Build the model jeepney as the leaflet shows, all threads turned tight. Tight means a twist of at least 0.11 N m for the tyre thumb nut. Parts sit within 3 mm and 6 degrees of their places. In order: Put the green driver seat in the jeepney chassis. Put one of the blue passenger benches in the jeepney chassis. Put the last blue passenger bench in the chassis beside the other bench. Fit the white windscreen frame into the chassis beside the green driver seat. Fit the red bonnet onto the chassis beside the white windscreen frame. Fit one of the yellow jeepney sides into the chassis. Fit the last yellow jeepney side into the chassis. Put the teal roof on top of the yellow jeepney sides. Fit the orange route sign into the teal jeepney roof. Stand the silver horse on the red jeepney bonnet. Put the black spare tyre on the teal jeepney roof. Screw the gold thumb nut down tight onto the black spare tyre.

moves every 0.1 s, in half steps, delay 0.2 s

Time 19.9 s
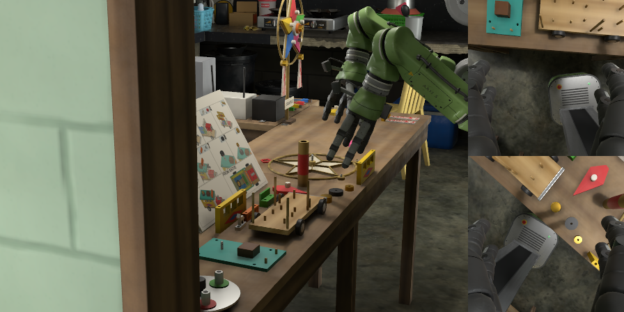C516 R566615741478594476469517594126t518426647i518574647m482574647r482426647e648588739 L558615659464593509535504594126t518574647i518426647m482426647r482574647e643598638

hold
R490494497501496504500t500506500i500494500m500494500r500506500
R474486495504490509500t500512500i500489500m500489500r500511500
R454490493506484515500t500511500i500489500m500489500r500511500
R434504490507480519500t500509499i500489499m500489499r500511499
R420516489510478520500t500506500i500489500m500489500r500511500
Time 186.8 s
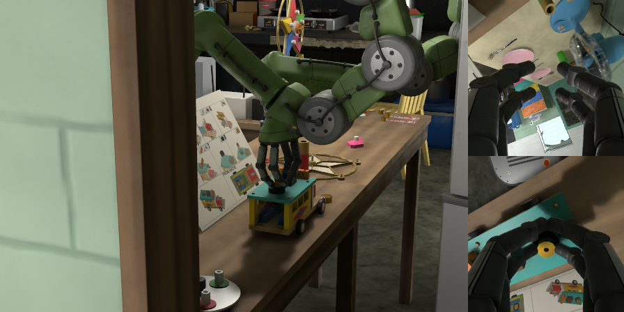C516 R522636675505599490413500451000t519495646i518508646m482518647r482482646e596575686 L440590659435571527433462436025t518520647i518479647m482480646r482520647e542585617

R486498501500612500500e510496501
R489500503500612500500e513500501
R489500506500612500500e511500499
R489498509500612500500e510494498 Le500500500
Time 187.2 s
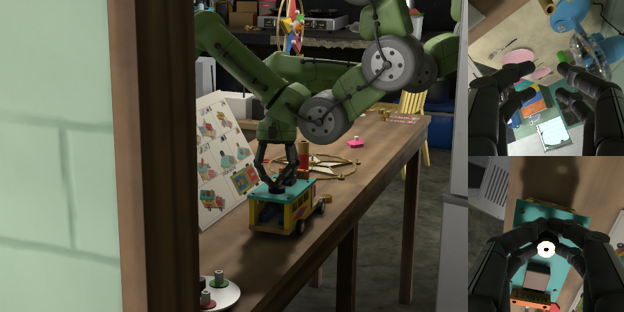C516 R519636674497599489403500524000t519495646i518508646m482518647r482482646e598574686 L440590659435571527433462436025t518520647i518479647m482480646r482520647e542585617

R492498512501612501500
R495500514501612501500
R498500514499612501500
R502498515499614501500
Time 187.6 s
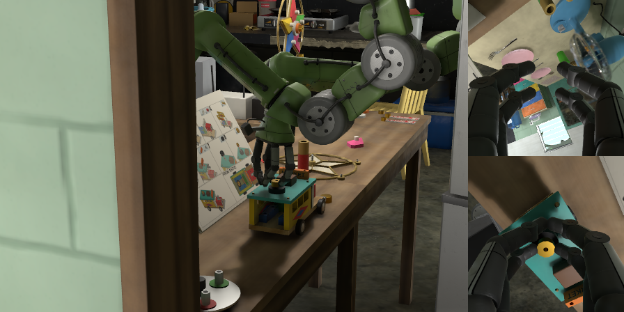C516 R516636677490599497464500593000t519495646i518508646m482517647r482481646e600572686 L440590659435571527433462436025t518520647i518479647m482480646r482520647e543585617

R505498515500614500500
R506500514501604499500
R506500508501564501500
R503498503501522501500
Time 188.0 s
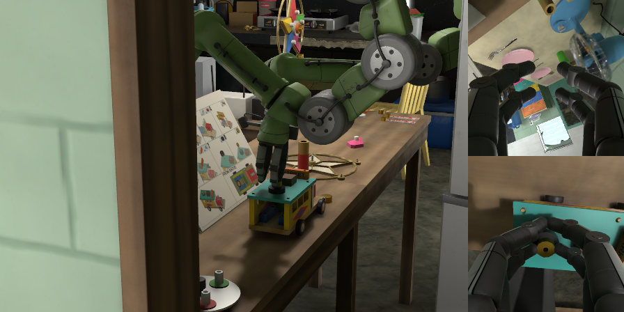C516 R516636680490599504537500593000t519495646i518508646m482517647r482481646e600569685 L440590659435571527433462436025t518520647i518479647m482480646r482520647e543585617

R504498501500504500500
hold
hold
R503500500i500497499
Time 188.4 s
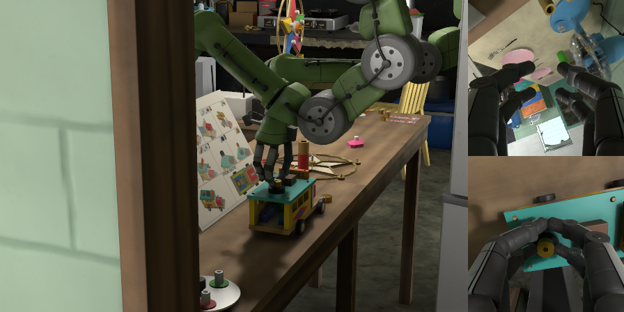C516 R517636681491599506555500584000t519495646i518508646m482517646r482481646e599568685 L440590659435571527433462436025t518520647i518479647m482480646r482520647e543585617

R503500500500498500500t500496499i500502499m500498499r500503499
Rt500486501i500511501m500504500r500498500
R504496501500496500500t500480500i500517500m500507500r500494500
R503484503500488500500t500483500i500515501m500508500r500494500
R504474504500472500500t500491500m500505500r500495500
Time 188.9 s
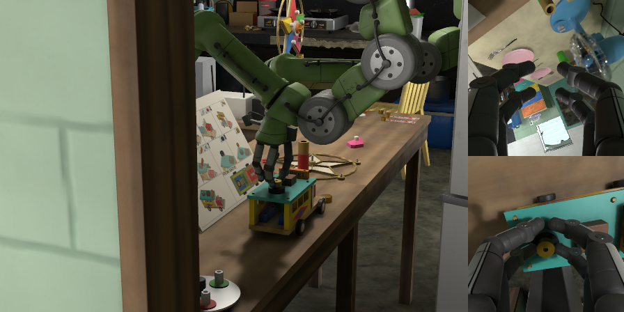C516 R517636681491599506553500585017t519483647i518516646m482520646r482479647e599568685 L440590659435571527433462436025t518520647i518479647m482480646r482520647e543585617

R509480508499438499500r500498500
R509492514500406497500i500501500
R508498515501394496500e499516507
R504498514501392496500e490516508 Le496504502
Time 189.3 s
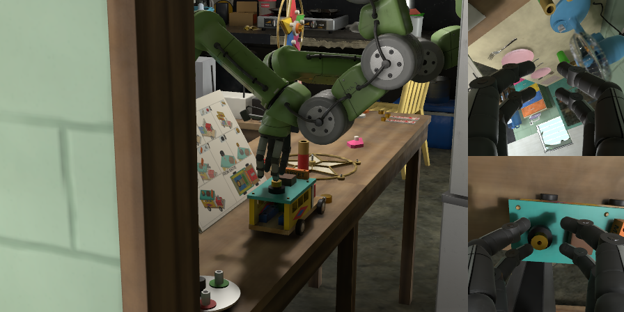C516 R518633682490599502521500598035t519474647i518525647m482525646r482475647e601568686 L440590659435571527433462436025t518520647i518479647m482480646r482520647e543585617

R499498513501390496500e483512507 Le499498501
R496498513501390496500
R495500509503390497500
R492500506504390498500
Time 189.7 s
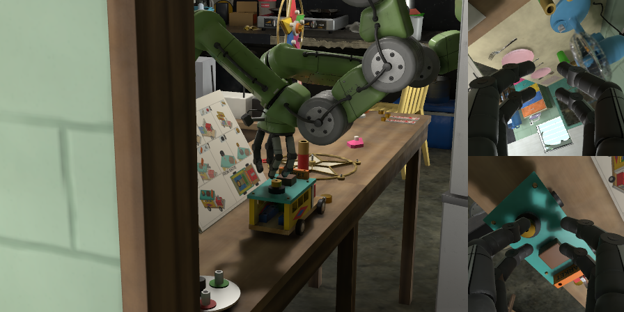C516 R518633686495600496434500575035t519474647i518525647m482525646r482475647e598571688 L440590659435571527433462436025t518520647i518479647m482480646r482520647e542585617

R490498502504390498500
R490498499504390498500
R490498496506390500500
R491498492504390501500
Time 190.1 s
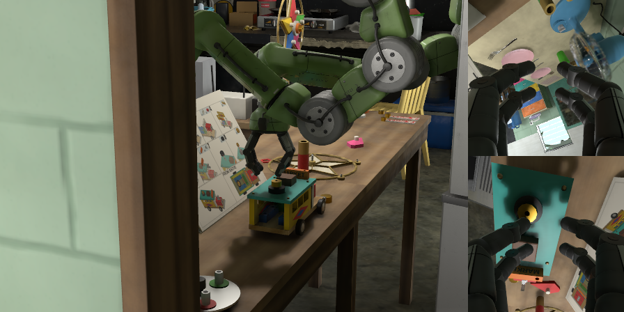C516 R516633686499600496401500511035t519474647i518525647m482525646r482475647e594572688 L440590659435571527433462436025t518520647i518479647m482480646r482520647e542586617

R494500489503392503500
R495500488503392503500
R498498485504390504500
R500498482503390506500
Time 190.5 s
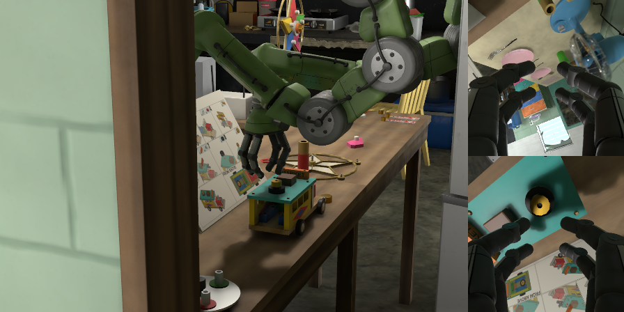C516 R514633685500600499425500434035t519474647i518525647m482525646r482475647e591574687 L440590659435571527433462436025t518520647i518479647m482480646r482520647e542586617

R503500481502390504500
R506500481502390504500
R510498482499392504500
R513500482499392504500
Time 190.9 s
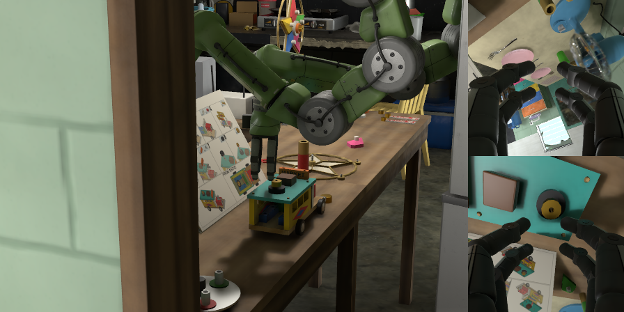C516 R513633681497600500499500400035t519474647i518525647m482525646r482475647e591578686 L440590659435571527433462436025t518520647i518479647m482480646r482520647e542586617

R516500482499390504500
R519498485497390503500
R521498489496390502500
R522498493496390502500
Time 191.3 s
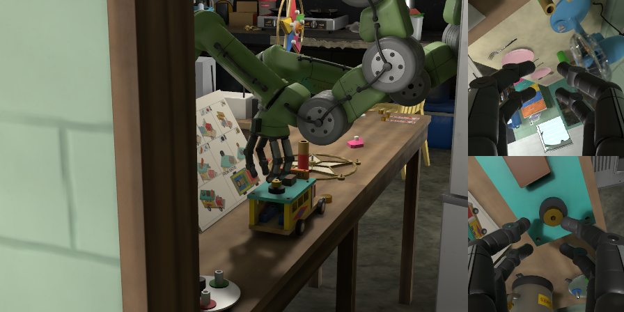C516 R516633677496600496574501432035t519474647i518525647m482525646r482475647e594581685 L440590659435571527433462436025t518520647i518479647m482480646r482520647e542586617

R522500496496390502500
R520500499494390500500
R520500502496392499500
R519500503496396499500
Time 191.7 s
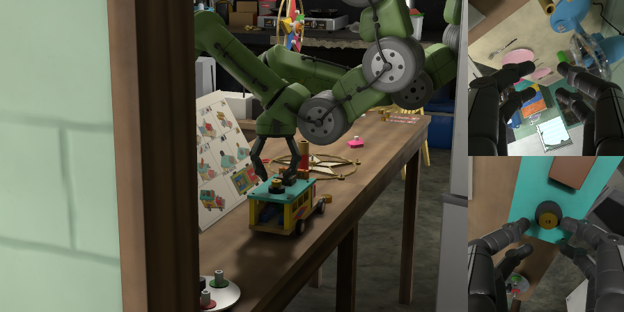C516 R521633675502599490598501520035t519474647i518525647m482525646r482475647e595584686 L440590659435571527433462436025t518520647i518479647m482480646r482520647e542586617

R513514504499426499500
R507524504500458500500
R506518503500482500500
R503504500
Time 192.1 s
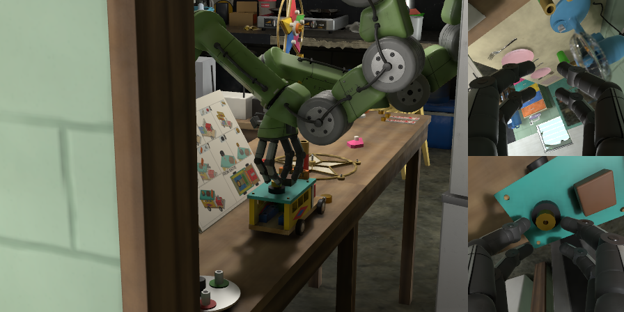C516 R523636676508599491571500570035t519474647i518525647m482525646r482475647e594586686 L440590659435571527433462436025t518520647i518479647m482480646r482520647e542586617

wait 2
Rt500503500i500497500m500497500r500503500
R504498498t500509500i500492500m500492500r500508500
R504498498500502500500t500512500i500488500m500488500r500512500
R501498499500506500500t500511500i500488500m500488500r500512500
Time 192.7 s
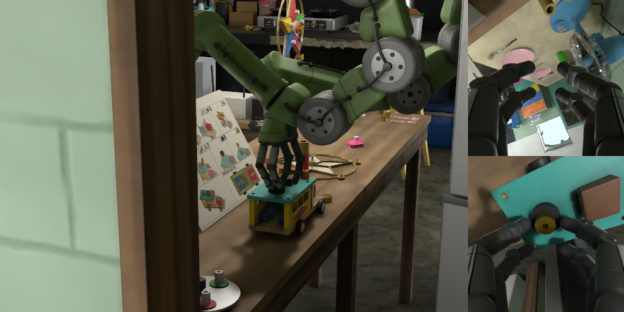C516 R523636676508599491570501572032t519476647i518524647m482524646r482476647e594586686 L440590659435571527433462436025t518520647i518479647m482480646r482520647e542586617

R500500497500524500500t500506497i500491497m500492497r500508497
R498500496500548500500t500514493i500478489m500483491r500518491
R496500496500576500500t500523487i500466480m500474483r500526483
R490500496500598500500m500478486r500522486
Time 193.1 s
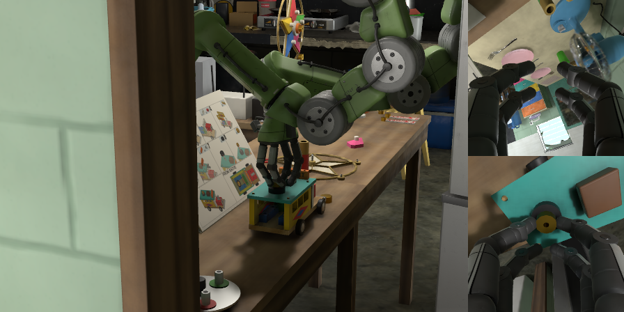C516 R523636675507599491579500561021t519482647i518519648m482511645r482489645e595586686 L440590659435571527433462436025t518520647i518479647m482480646r482520647e542586617

R489498498500608500500t500527487i500465481m500479488r500521488
R489498501500610500500t500526488
R489498503500610503500
R490498505501608501500
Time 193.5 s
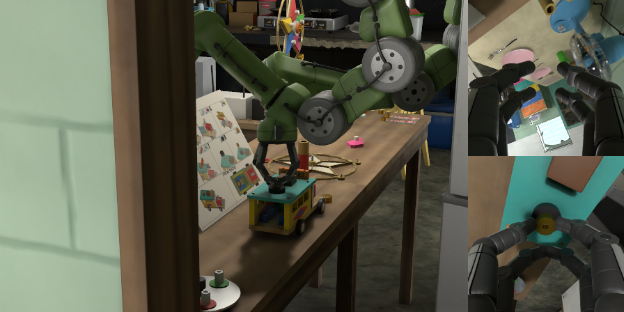C516 R520636675499599488600500492017t519483646i518517646m482505641r482495641e597584686 L440590659435571527433462436025t518520647i518479647m482480646r482520647e542586617

R490498508500608500500
R493498510500610500500
R495498512500610500500
R498498511500608500500
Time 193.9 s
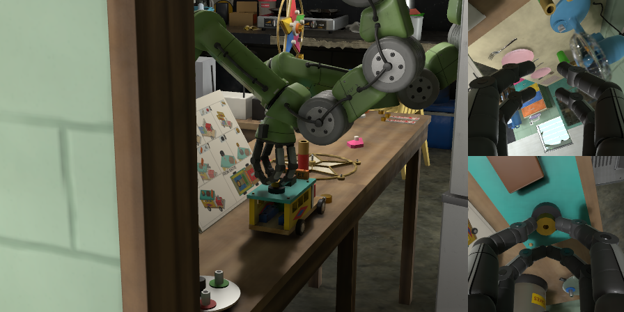C516 R517637676491599493561501421017t519484646i518517646m482505641r482495642e599583686 L440590659435571527433462436025t518520647i518479647m482480646r482520647e542586617

R501498514499610501500
R504498514500610500500
R506498514500610500500
R509498514501610501500
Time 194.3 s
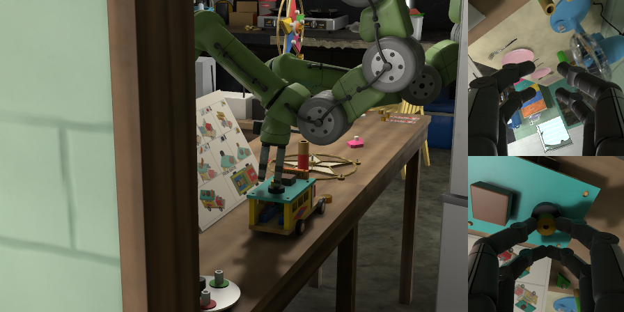C516 R516637680489599504472500404017t519484646i518517646m482505641r482495642e600580685 L440590659435571527433462436025t518520647i518479647m482480646r482520647e542586617

R512498511500610500500
R515498508500610500500
R516498506500608500500
R517498505500610500500
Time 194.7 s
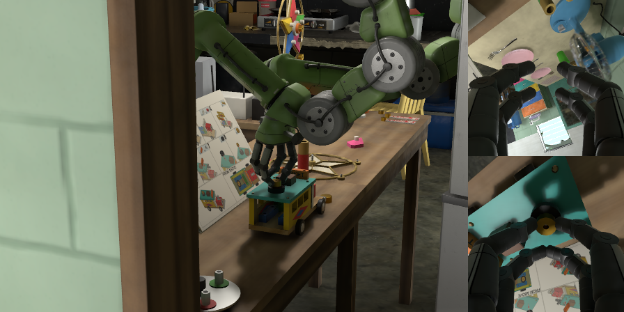C516 R519636682495599511410501457017t519484646i518517646m482505641r482495642e598576685 L440590659435571527433462436025t518520647i518479647m482480646r482520647e542586617

R517498502500610500500
R518500498500610500500
R515500495500610500500
R515498492500610500500
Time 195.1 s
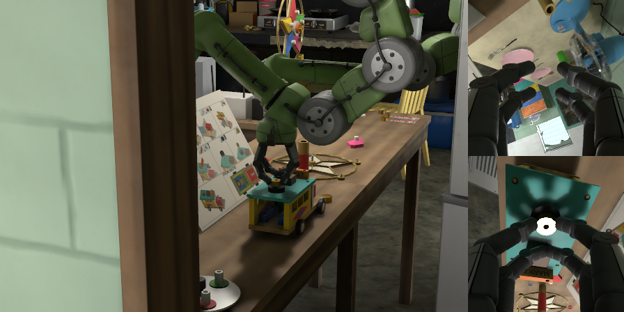C516 R521636683504599511404501528017t519484646i518517646m482505641r482495642e596572685 L440590659435571527433462436025t518520647i518479647m482480646r482520647e542586617

R514498491500610500500
R511498488500610500500
R506498487500608500500
R505498486499610501500
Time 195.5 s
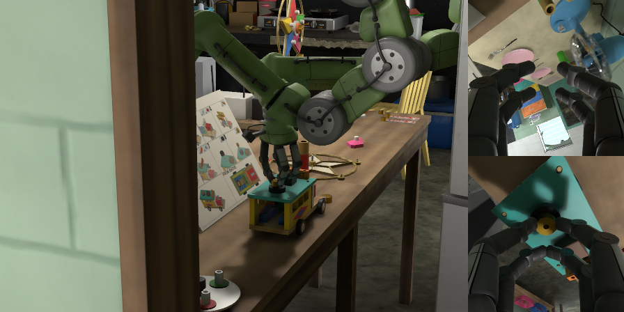C516 R524636680511599505457501590017t519484646i518517646m482505641r482495642e594567685 L440590659435571527433462436025t518520647i518479647m482480646r482520647e542586617

R502498486500610503500
R501498487500602500500
R500498492500564500500
R500498497500522500500
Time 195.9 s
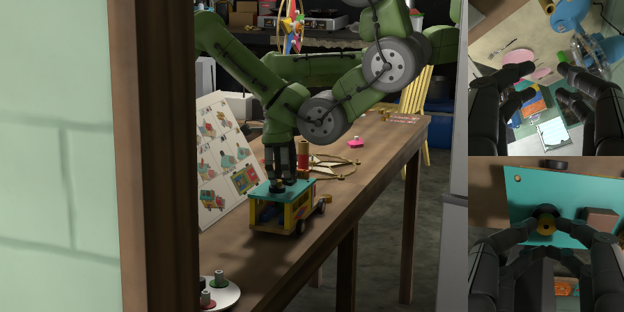C516 R524636677510599494545501589017t519484646i518517646m482505641r482495642e594562686 L440590659435571527433462436025t518520647i518479647m482480646r482520647e542586617

R503498500t500522490i500468484m500482491r500518491
Rt500515494i500477490m500491496r500509496
Rt500510496i500485494m500497499r500503499
Rt500504498i500493498m500498499r500502499
Rt500501500i500499500m500499500r500501500
R503498500500498500500t500500499i500501500m500500499r500500499e500512500 Le499498501
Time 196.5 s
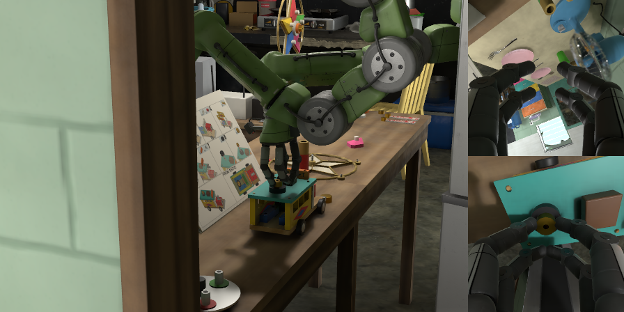C516 R524636676510599493554501584019t519483647i518518646m482506642r482494642e594561686 L440590659435571527433462436025t518520647i518479647m482480646r482520647e542586617

R503498500500496500500t500499499m500501499r500499499e500514500
R503494503500476500500t500499499i500501499m500502499r500498499
R505488507500450500500t500497500i500504499m500505500r500495500
R505490510500424500500t500493500i500507500m500512503r500488503
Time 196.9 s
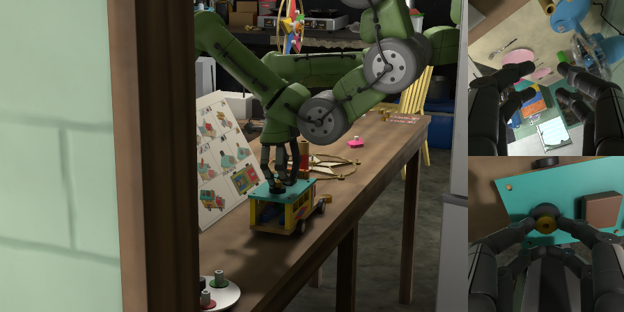C516 R524636677511599494546501589023t519481646i518520647m482508642r482492642e594563686 L440590659435571527433462436025t518520647i518479647m482480646r482520647e542586617

R505496512500402500500t500495501i500505501m500513504r500486504
R504500514501392501500t500497500i500502500m500512503r500488503
R499500513501390501500m500507502r500492502
R496500513500388500500m500504501
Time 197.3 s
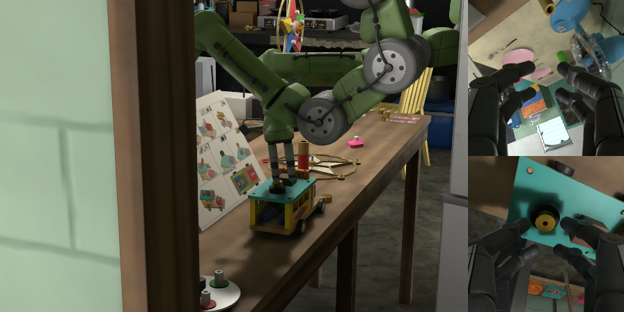C516 R524635679512599501489501599034t519475647i518525647m482519645r482481645e593564685 L440590659435571527433462436025t518520647i518479647m482480646r482520647e542586617

R494498513500388500500m500503501
R492498509500390500500
R489500506500390500500
R489500503500388500500
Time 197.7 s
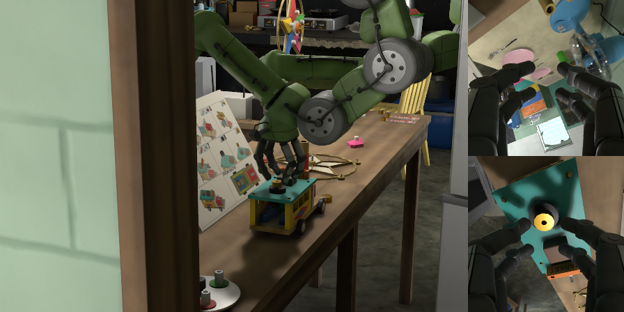C516 R523635682507599510418500558033t519475646i518524646m482524646r482476646e595568685 L440590659435571527433462436025t518520647i518479647m482480646r482520647e542586617

R489498501500388500500
R489498498500388500500
R488500495500388500500
R490500493499390501500
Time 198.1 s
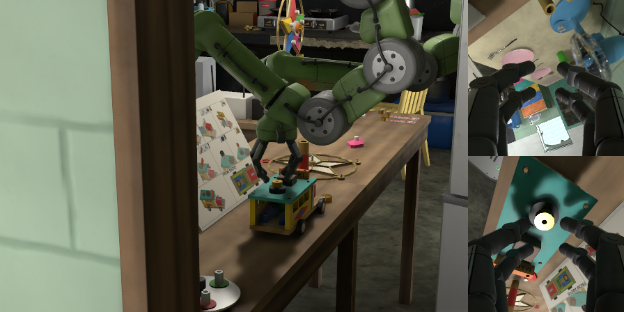C516 R519635682497599511406501467033t519475646i518524646m482525646r482476646e598574685 L440590659435571527433462436025t518520647i518479647m482480646r482520647e542586617

R492498490499390501500
R495498488500388500500
R499500486500388500500
R501500484500388500500
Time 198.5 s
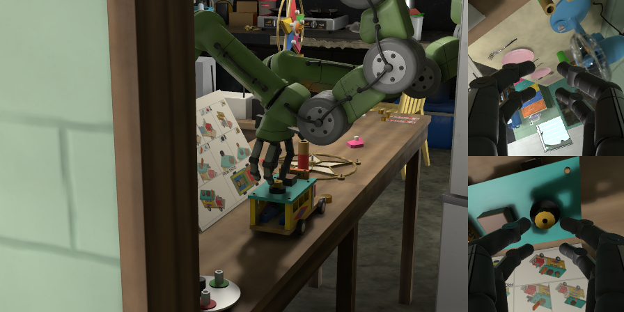C516 R517635681490599505453500412033t519475646i518524646m482525646r482476646e599577685 L440590659435571527433462436025t518520647i518479647m482480646r482520647e542586617

R504500487501390501500
R506498487500390500500
R509498487500388500500
R512498489500388500500
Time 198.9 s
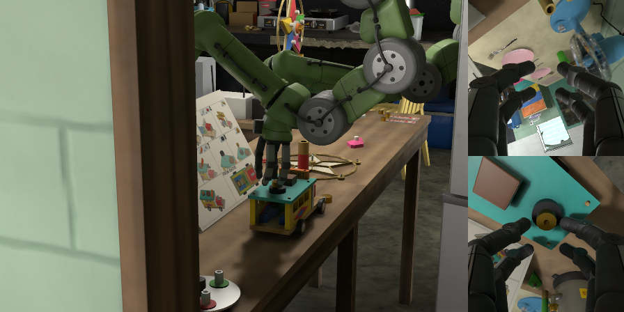C516 R517635677490599495544500410033t519475646i518524646m482525646r482476646e600580686 L440590659435571527433462436025t518520647i518479647m482480646r482520647e542586617

R514500491500390500500
R514498494499390501500
R517500496500388500500
R516498501500388500500
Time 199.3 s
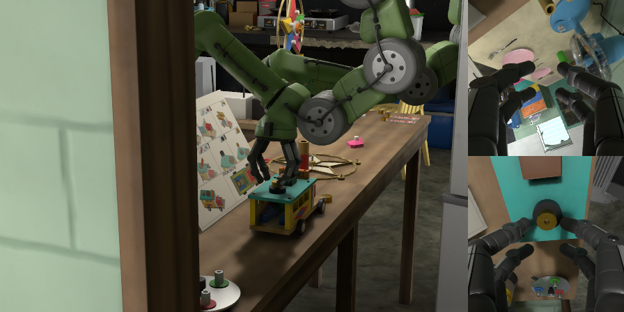C516 R519635675496599489593500464033t519475646i518525646m482525646r482476646e598581686 L440590659435571527433462436025t518520647i518479647m482480646r482520647e542586617

R519500503500390500500
R514502505500406500500
R510508504500426500500
R507508504500456500500
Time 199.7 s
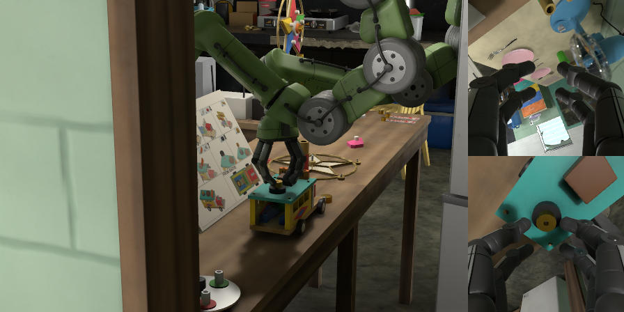C516 R522635675505599489589500545033t519475646i518525646m482525646r482476646e596582686 L440590659435571527433462436025t518520647i518479647m482480646r482520647e542586617

R504502501500484500500
hold
hold
R504500501t500501500i500499500m500499500r500501500
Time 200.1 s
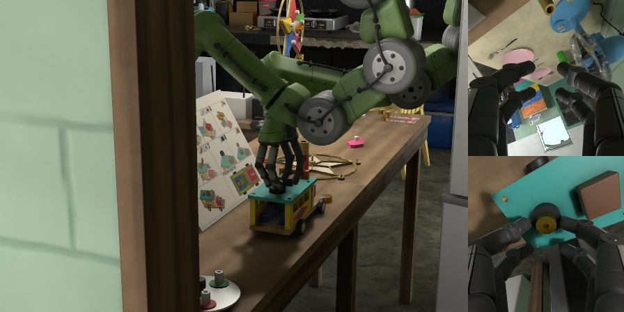C516 R523636675508599491574500568033t519475646i518524646m482525646r482476646e595583686 L440590659435571527433462436025t518520647i518479647m482480646r482520647e542586617

R506500500500502500500t500507500i500494500m500493500r500506500
Rt500511500i500489500m500489500r500511500
R501500499500506500500t500511500i500489500m500488500r500511500
R499500499500524500500t500501499i500498499m500497499r500503499
R497500497500548500500t500509495i500486493m500488494r500512494
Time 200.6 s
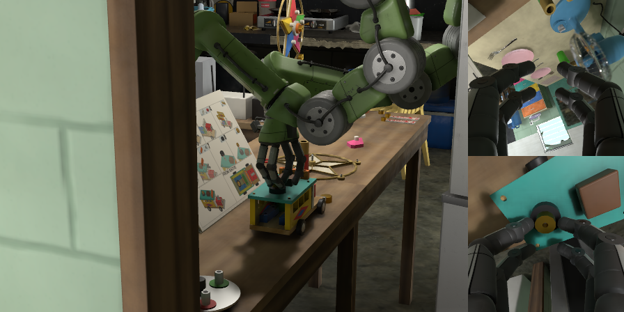C516 R524636675508599491574500567023t519481646i518520646m482520647r482480646e595583686 L440590659435571527433462436025t518520647i518479647m482480646r482520647e542586617

R496500496500576500500t500518491i500473486m500478487r500522487
R490498496500598500500t500523489i500468483m500473484r500527484
R489498498500608500500m500481489r500519489
R489498501501610501500t500524489i500467483m500480490r500520490
